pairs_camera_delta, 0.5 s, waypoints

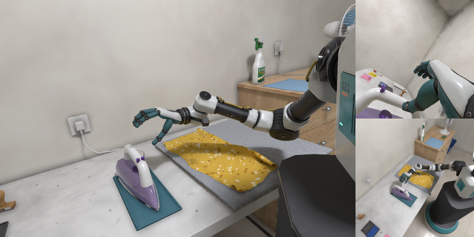R -108 50 741, -70 70 -17, -55 -67 -49, 80, tips 15 -1 124, 21 94 125, 4 94 125, -12 95 122, -27 95 107. Camera 491, -9 -94 -33

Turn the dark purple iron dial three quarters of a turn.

position x=+18 y=-82 z=-15 rotation rx=+7.0 ry=+7.9 rz=-11.7 thumb thumb_x=+0 thumb_y=+0 thumb_z=+0 index index_x=+0 index_y=+0 index_z=+0 middle middle_x=+0 middle_y=+0 middle_z=+0 ring ring_x=+0 ring_y=+0 ring_z=+0 little little_x=+0 little_y=+0 little_z=+0
